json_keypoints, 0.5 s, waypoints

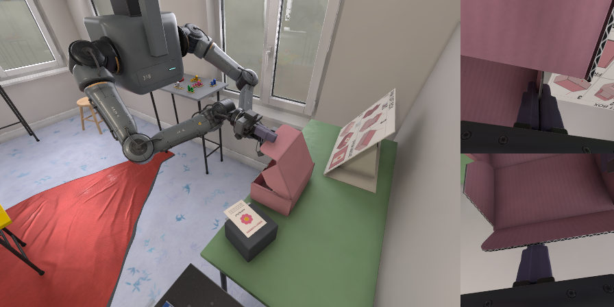R 638 -18 1033, 98 -1 -20, 1 100 0, 0. L 686 112 931, 99 5 -9, -5 100 -3, 6. Base. Camera 871 -564 1420, -47 63 -62, 81 59 -2
{"right": {"points": [520.8, -16.5, 1058.1, 638.1, -27.7, 1033.5, 638.3, -7.7, 1033.5]}, "left": {"points": [566.7, 105.9, 942.3, 685.3, 125.3, 930.9, 686.8, 98.9, 931.6]}, "base": [0.0, 0.0, 0.000]}

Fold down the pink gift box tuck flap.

{"right": {"points": [545.6, -17.1, 1023.0, 658.5, -28.6, 982.6, 658.7, -8.2, 982.5]}, "left": {"points": [566.3, 105.5, 943.2, 685.1, 123.2, 932.2, 686.3, 99.3, 932.9]}}
